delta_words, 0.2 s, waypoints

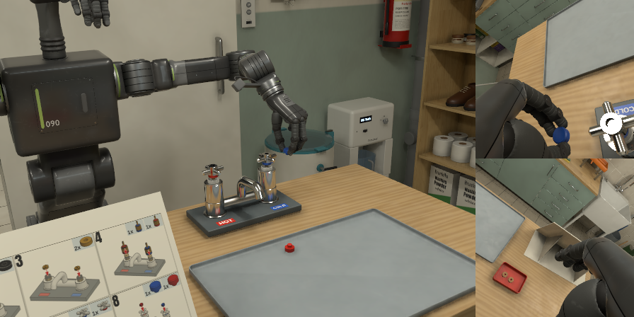R -283 61 1002, 0 100 -1, 47 0 -88, 96, tips 15 -12 123, 21 106 124, 4 106 125, -13 107 122, -28 104 102. L 114 407 1182, 0 100 0, -76 1 65, 13, tips 15 -31 125, 25 -60 126, 6 -58 125, -10 -43 56, -22 -42 51. Camera 1402, -1 34 94, 100 4 0

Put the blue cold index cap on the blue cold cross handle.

R near 1 tipaway 0 L left 37 up 21 near 23 cw 5 close 13t502489497i498509497m500502499r500500500l500500500
